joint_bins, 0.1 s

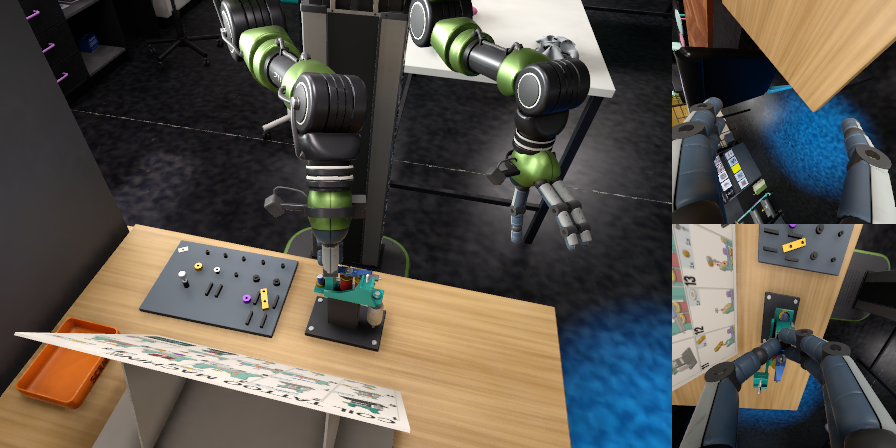R joints -35 18 84 -14 -68 -156, 543 76 1022, -6 -1 -100, -97 -22 6, 0, tips 0 -12 144, 12 3 145, -12 7 146. L joints 29 -16 118 0 -97 0, 413 404 1008, 61 33 -72, -63 -34 -69, 126, tips 0 75 145, 12 -74 147, -12 -74 147. Torso joints 816. Base. Camera 952 165 1533, -68 -13 -72, -20 98 1

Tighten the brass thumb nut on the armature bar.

126 133 121 112 107 170 0 128 128 128 128 128 128 128 128 128 128 128 128 128 128 128 255 128 128 128 128 128 128 128 128 128 128 128 128 128
